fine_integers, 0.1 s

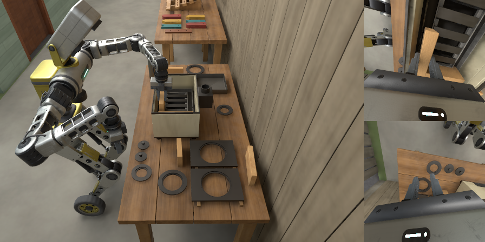R 330 -400 284, 0 0 -100, -40 92 0, 29. L 478 22 207, -3 0 -100, 100 0 -3, 25. Base. Camera 590 -1090 1065, 0 73 -68, 100 0 -1
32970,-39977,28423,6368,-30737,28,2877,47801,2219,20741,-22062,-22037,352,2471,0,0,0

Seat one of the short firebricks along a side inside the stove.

32924,-39981,28416,6366,-30741,27,2877,47700,2218,20040,-22048,-22053,340,0,5,-3,-2
